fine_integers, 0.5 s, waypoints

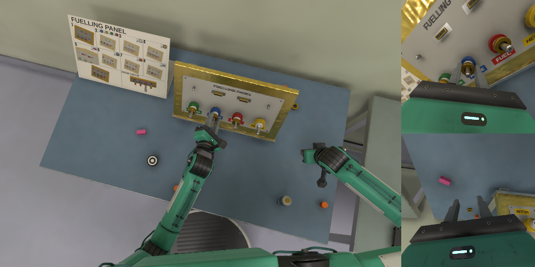R 447 -442 150, 33 -1 -95, 0 100 -1, 43. L 600 -85 183, 90 -32 -30, -43 -55 -71, 31. Base. Camera 239 -5 1324, 26 -2 -97, -8 -100 0
44690,-44216,14953,-47,28098,-106,4293,59955,-8496,18297,-19265,12952,-16521,3067,0,0,0

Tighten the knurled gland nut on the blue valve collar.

44625,-44253,14966,-44,28052,-139,4293,59964,-8593,18147,-11459,17473,-12125,0,18,-37,-10
